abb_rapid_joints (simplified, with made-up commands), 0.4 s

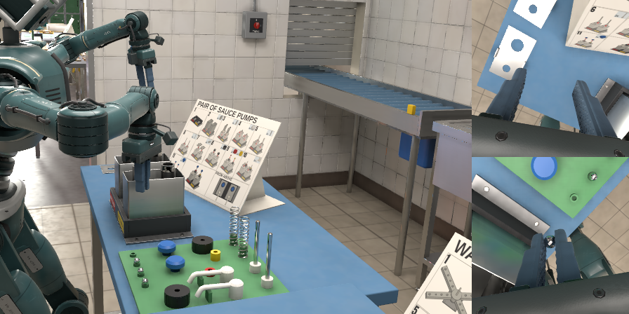R joints 89 57 -89 130 -90 91 -78, 343 -199 172, 0 0 -100, -49 -87 0, 12. L joints 129 84 -104 115 -83 105 -124, 370 410 317, 15 6 -99, 42 -91 1, 53. Torso joints 425. Base. Camera 318 -1485 623, 18 94 -28, 98 -18 4
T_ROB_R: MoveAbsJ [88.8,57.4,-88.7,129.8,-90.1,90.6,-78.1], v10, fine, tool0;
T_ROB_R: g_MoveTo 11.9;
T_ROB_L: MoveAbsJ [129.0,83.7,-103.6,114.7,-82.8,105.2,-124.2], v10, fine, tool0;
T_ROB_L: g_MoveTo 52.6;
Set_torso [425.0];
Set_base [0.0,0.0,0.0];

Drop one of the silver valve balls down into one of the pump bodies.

T_ROB_R: MoveAbsJ [92.4,38.4,-86.4,119.7,-85.7,93.6,-71.9], v300, fine, tool0;
T_ROB_R: g_MoveTo 6.1;
T_ROB_L: MoveAbsJ [129.1,83.7,-103.6,114.7,-82.8,105.2,-124.3], v10, fine, tool0;
Set_base [0.0,-0.1,0.0];
